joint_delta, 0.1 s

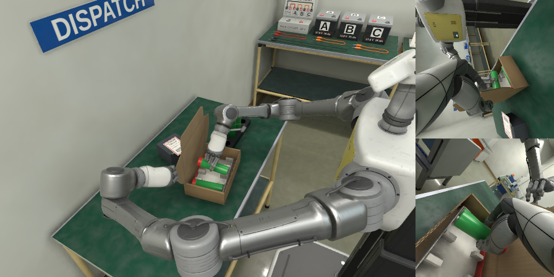R joints 50 31 -41 84 -93 67 116, 597 20 94, 20 18 -96, -22 97 14, 20, tips 14 25 134, 16 74 135, 7 49 67, -11 46 60. L joints 73 62 -87 63 -19 85 7, 668 235 211, 33 -71 -62, 90 43 0, 17, tips 15 -28 134, 16 -74 135, 7 -47 80, -11 -43 71. Torso joints 721. Base. Camera 208 726 939, 38 -66 -65, -88 -48 -3

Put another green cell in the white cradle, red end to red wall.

R480487500472509482459485t503536487i505468487m500500500r500500500 L500501500501500500500499t500500500i500500500m500500500r500500500 B500500500
